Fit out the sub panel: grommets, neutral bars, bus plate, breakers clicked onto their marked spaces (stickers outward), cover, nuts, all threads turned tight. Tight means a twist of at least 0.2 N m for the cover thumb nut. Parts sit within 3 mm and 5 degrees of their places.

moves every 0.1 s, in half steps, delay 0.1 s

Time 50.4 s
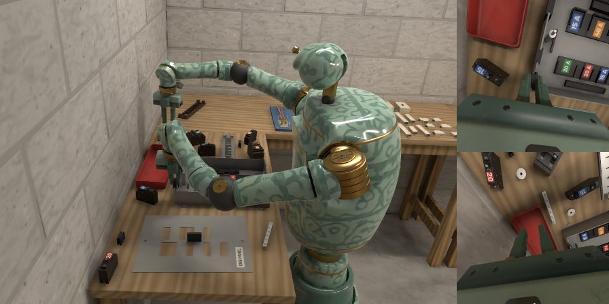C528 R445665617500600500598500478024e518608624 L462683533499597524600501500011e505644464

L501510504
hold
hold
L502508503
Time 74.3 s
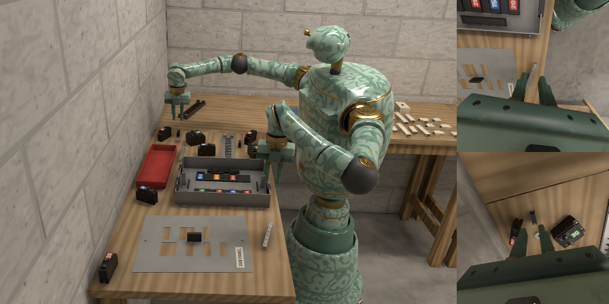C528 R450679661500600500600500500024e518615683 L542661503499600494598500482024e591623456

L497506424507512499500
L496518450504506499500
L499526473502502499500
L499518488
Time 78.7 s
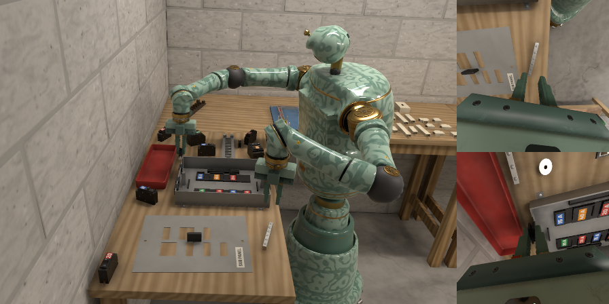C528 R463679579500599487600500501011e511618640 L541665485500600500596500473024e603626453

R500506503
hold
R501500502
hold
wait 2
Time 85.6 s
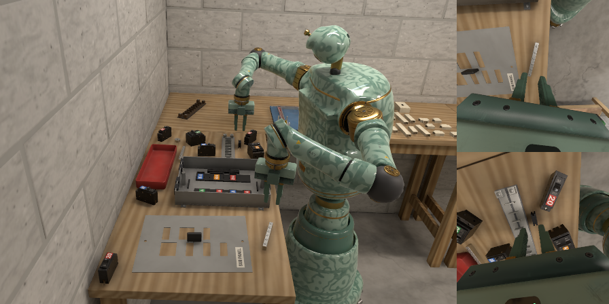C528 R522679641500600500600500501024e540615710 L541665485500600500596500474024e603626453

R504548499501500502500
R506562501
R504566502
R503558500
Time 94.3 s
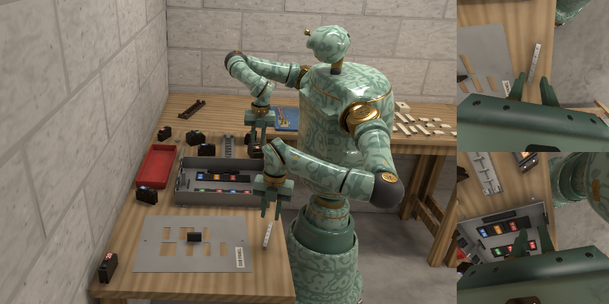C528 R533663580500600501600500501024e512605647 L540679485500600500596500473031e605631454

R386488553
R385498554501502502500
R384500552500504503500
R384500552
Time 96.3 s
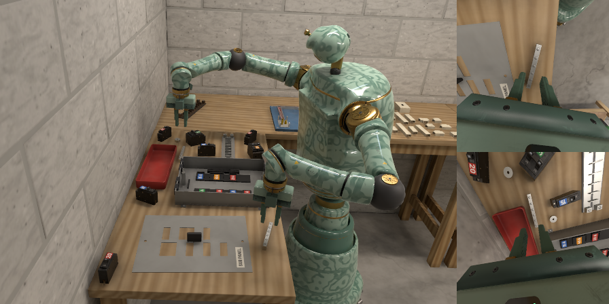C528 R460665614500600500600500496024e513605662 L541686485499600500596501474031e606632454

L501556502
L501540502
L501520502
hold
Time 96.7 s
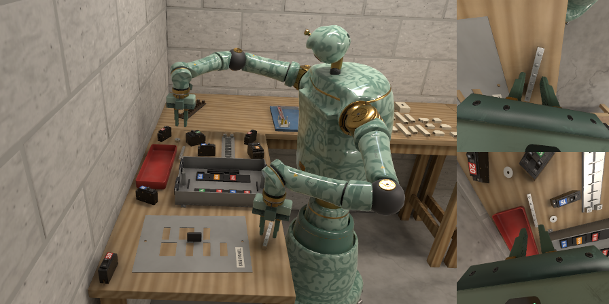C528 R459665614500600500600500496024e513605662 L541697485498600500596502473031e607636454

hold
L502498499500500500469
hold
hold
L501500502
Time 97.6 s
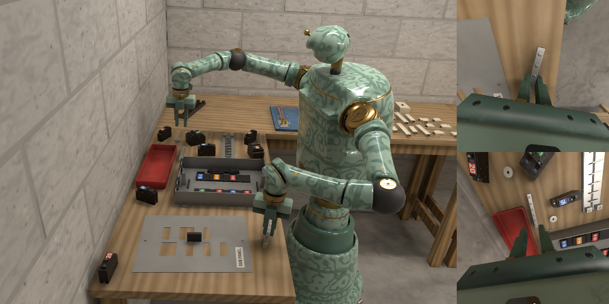C528 R459665614500600500600500496024e513605662 L541694485497600500596503473011e607635454

L488406517500514500500
L474408538500528500500
L458422557499544498500
L444450574500558497500
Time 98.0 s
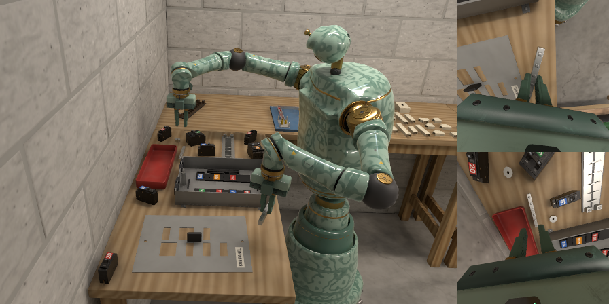C528 R460665614500600501600500496024e513605662 L536675491497600500591503458011e601632454

L433476587499568498500
L431490594499572498500
L431494594500572500500
L431496594500572500500
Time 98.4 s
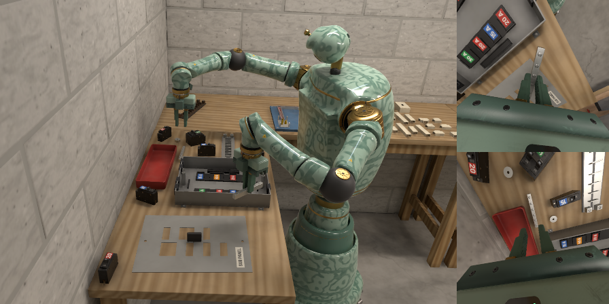C528 R459665614500600501600500496024e513605662 L522670510500600501558501419011e578634463

L433500593498570501500
L441510581500562503500
L453526564501550502500e451528561
L469554542501534502500e477544546
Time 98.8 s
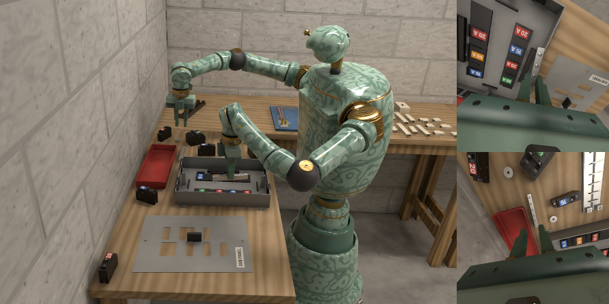C528 R459665614500600500600500496024e513605662 L508671529501600500512500401011e558637479

L480574523500520503500e499562534
L493572511e510562523
L500556503e514548512
L502534499
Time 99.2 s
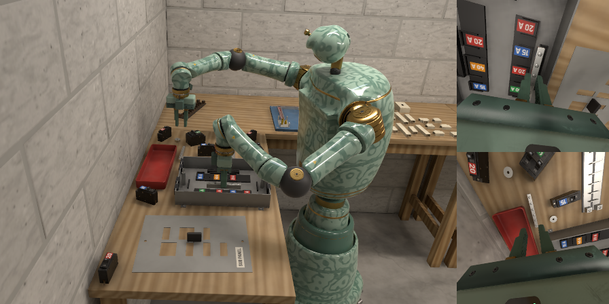C528 R459665614500600500600500496024e513605662 L504686534500600500499500400011e556648488

L502516499
L502506499500500500500
L502502499
hold
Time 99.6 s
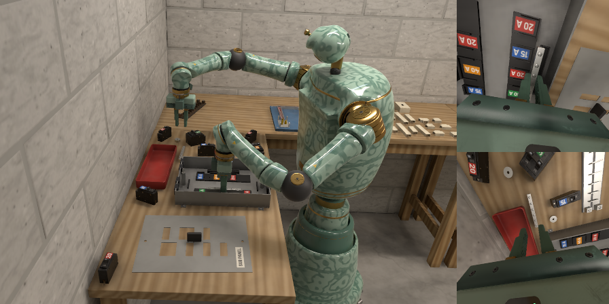C528 R459665614500600500600500496024e513605662 L504689533500600500499500400011e557652489

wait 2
L500500497
L499502493
L500504490
L500504490
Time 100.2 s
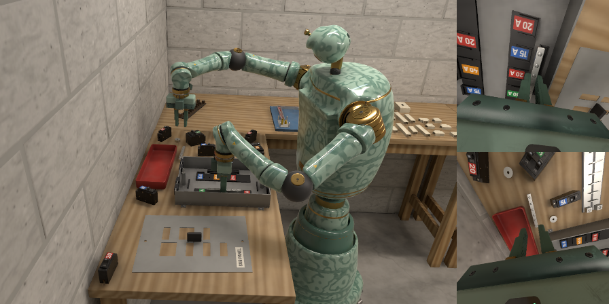C528 R459665614500600500600500496024e513605662 L504690533500600500499500400011e558652488

L498504491
L498504491501498502500
L499504493
L502506496
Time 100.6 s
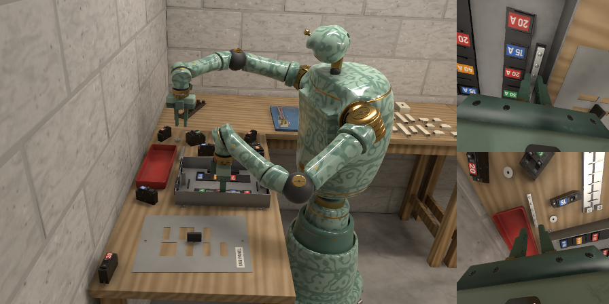C528 R459665614500600500600500496024e513605662 L504691530500600500500500400011e559653488

L502510499
L500510500
L501510502
L501512502
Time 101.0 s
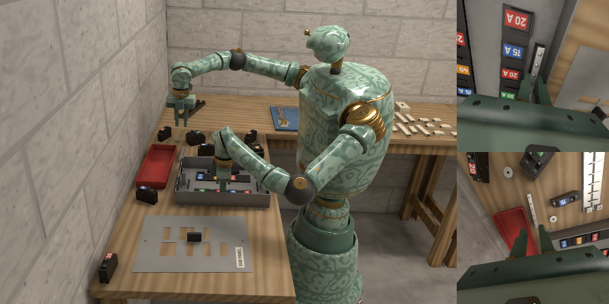C528 R460665614500600500600500496024e513605662 L504693530500600501500501400011e560655488

L501516502
L501522502
L501526502
L500500500500500500500
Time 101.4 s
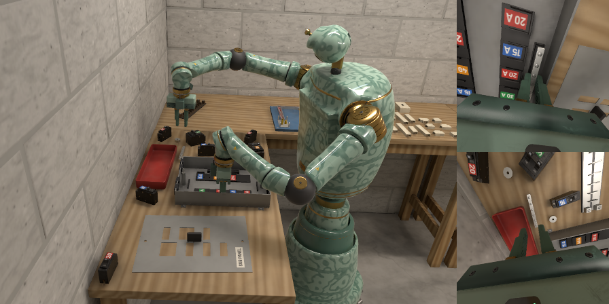C528 R460665614500600500600500496024e513605662 L504693530499600499500499400011e559655488

hold
L500500503503500500500
L504500502
hold
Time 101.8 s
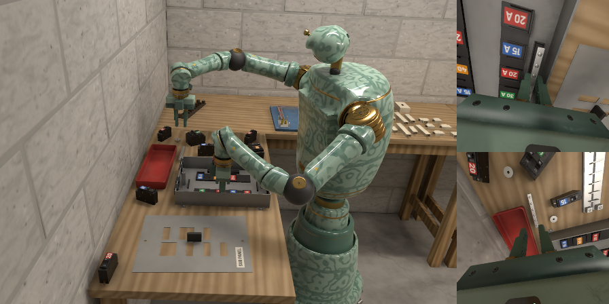C528 R459665614500600500600500496024e513605662 L503693530500600499500499400011e559654488

hold
L501498502
hold
L501496502
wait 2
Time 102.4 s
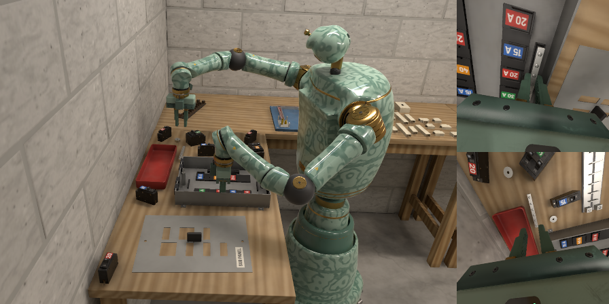C528 R459665614500600500600500496024e513605662 L504693530500600500500500400011e559654488

hold
L502486506
L501476512
L500482510
L501496504502500499500
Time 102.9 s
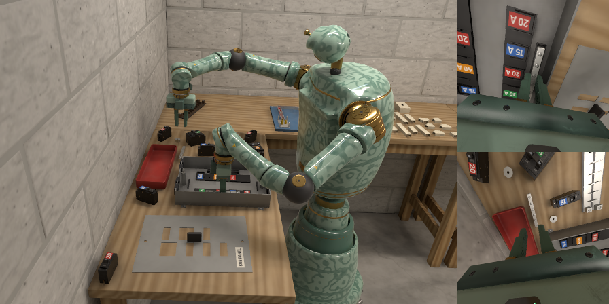C528 R459665614500600500600500496024e513605662 L504690531499600500500500400011e558652488

hold
L502502499
hold
hold
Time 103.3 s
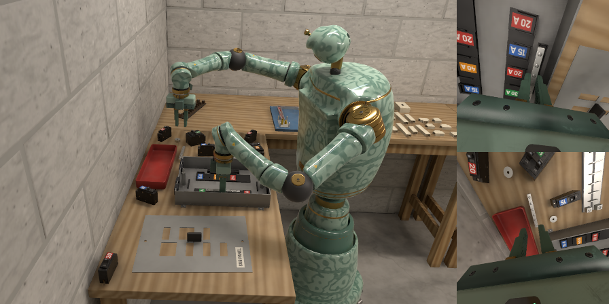C528 R459665614500600500600500496024e513605662 L504690532500600500500500400011e558652488

hold
L502500499501500502500
L500504497504500502500
L501506494504500502500
L501506492504500502500
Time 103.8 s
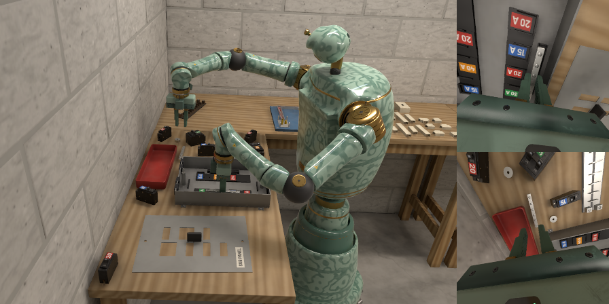C528 R459665614500600500600500496024e513605662 L504690531499600502500502400011e559653488

L501508494504500502500
L502510499
L502508499
L500508500
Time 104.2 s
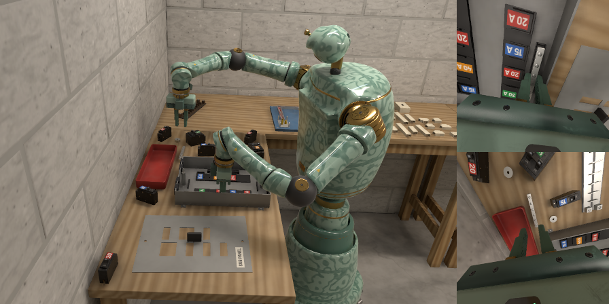C528 R460665614500600500600500496024e513605662 L504692530498600504500504400011e561656487

L500514500
L500518500
L503524500
L501528502
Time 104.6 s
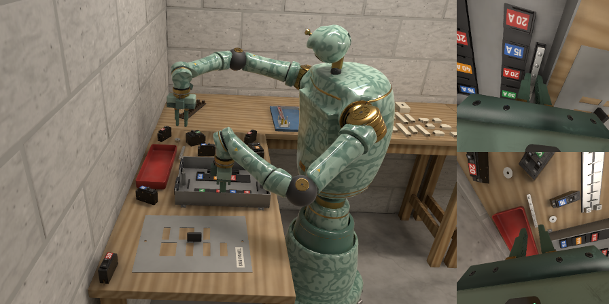C528 R460665614500600500600500496024e513605662 L504693530498600503500503400011e560655487

L500500500502500499500
hold
hold
hold
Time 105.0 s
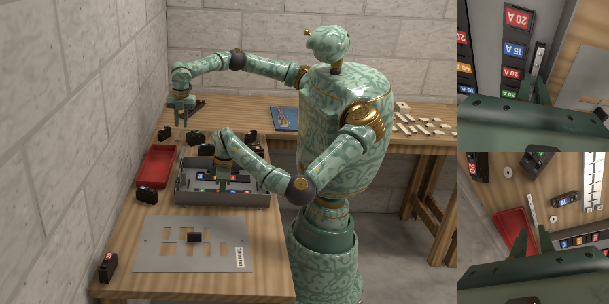C528 R459665614500600501600500496024e513606662 L503693530499600503500503400011e560655487

hold
hold
L503498500501500502500
hold
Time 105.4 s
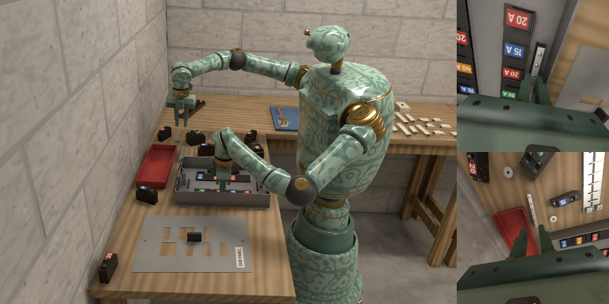C528 R459665614500600500600500496024e513605662 L504693530498600504500504400011e560655487

hold
hold
L500498500
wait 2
L501484507
L503474513
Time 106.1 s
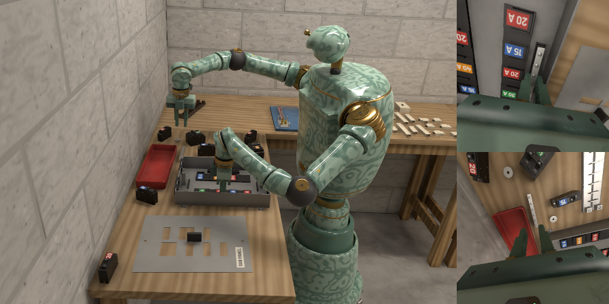C528 R459665614500600500600500496024e513605662 L504692530498600504500504400011e561655487

L503482510
L501496504
hold
L500502500
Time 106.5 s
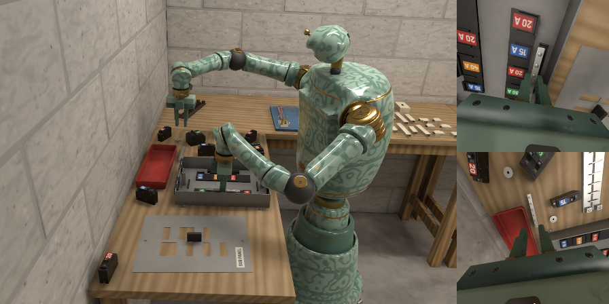C528 R459665614500600500600500496024e513605662 L504689532498600504500504400011e559653487

hold
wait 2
L502500499
L502504496
L502506493
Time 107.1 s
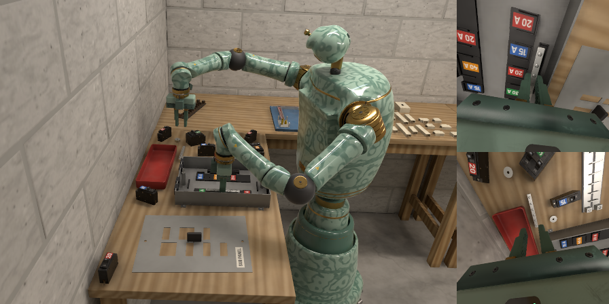C528 R459665614500600500600500496024e513605662 L504690532498600504500504400011e559653487

L501506492
L501508492
L502508496
L502508499
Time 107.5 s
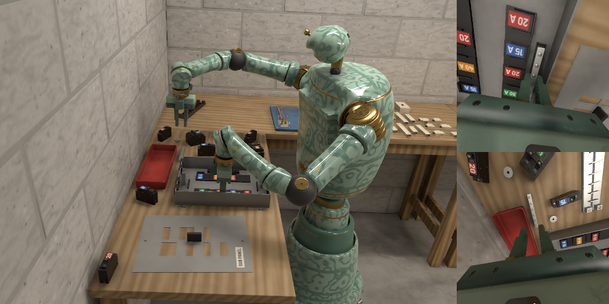C528 R459665614500600500600500496024e513605662 L504692530498600504500504400011e560655486

L501510502
L501512502
L501516502502500499500
L501522502
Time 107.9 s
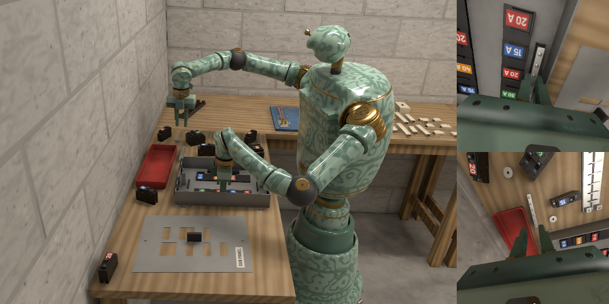C528 R460665614500600500600500496024e513605662 L504693530498600503500503400011e561655487

L501526502
L500500500500500500500
L500500500503500500500
hold
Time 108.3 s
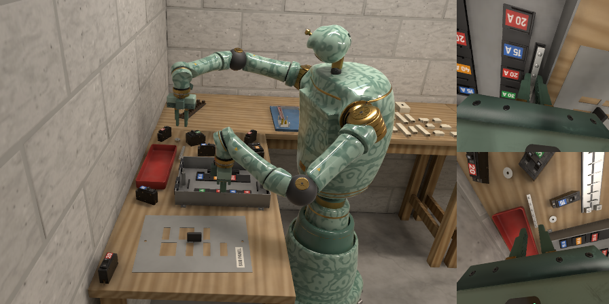C528 R460665614500600500600500496024e513606662 L504692530498600502500502400011e560655487

hold
hold
hold
L501498502
hold
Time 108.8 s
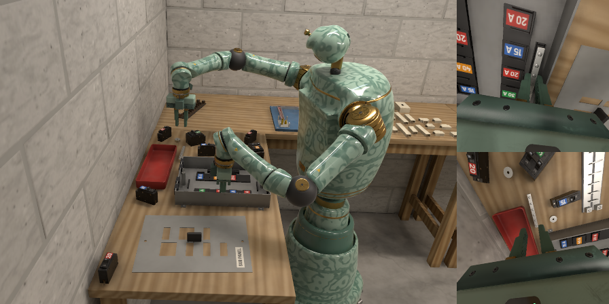C528 R459665614500600500600500496024e513605662 L504692530498600504500504400011e561655487

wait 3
L501484507
L501472512
L502480509502500499500
L501496504
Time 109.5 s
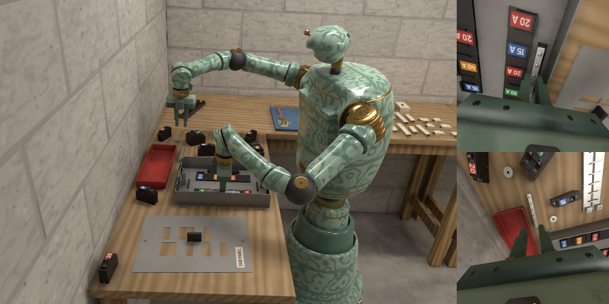C528 R459665614500600500600500496024e513605662 L504690531498600504500504400011e559653486

L501502502
hold
hold
L500500500
hold
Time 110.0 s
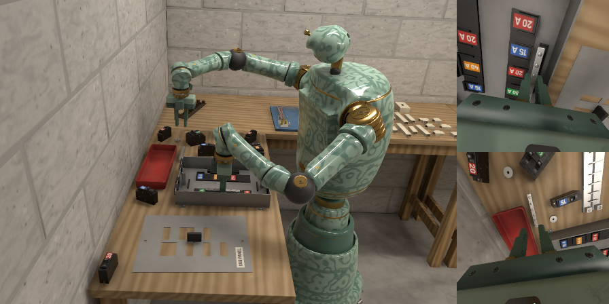C528 R460665614500600500600500496024e513605662 L504689532498600505500505400011e559653487

hold
hold
L502500499
L502504496500500503500
L501506492
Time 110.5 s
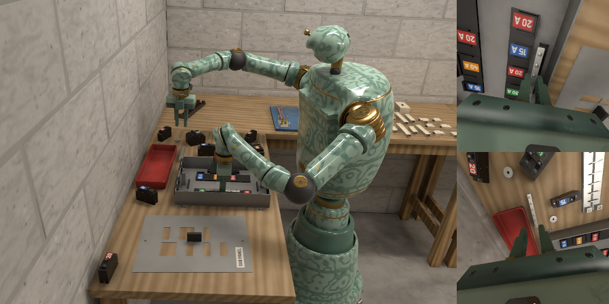C528 R459665614500600500600500496024e513605662 L504690532498600505500505400011e559653487

L501506492
L502508493
L500510497
L500510500
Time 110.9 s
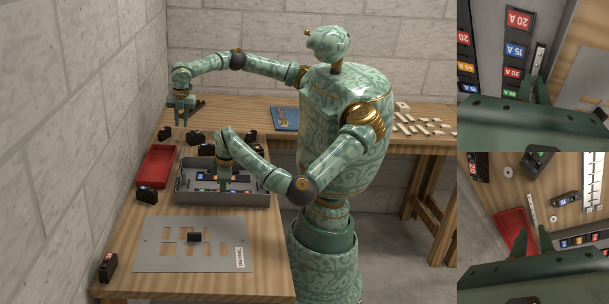C528 R459665614500600500600500496024e513605662 L504692530497600505500505400011e561654486

L500510500
L503512500
L503516500
L501522502
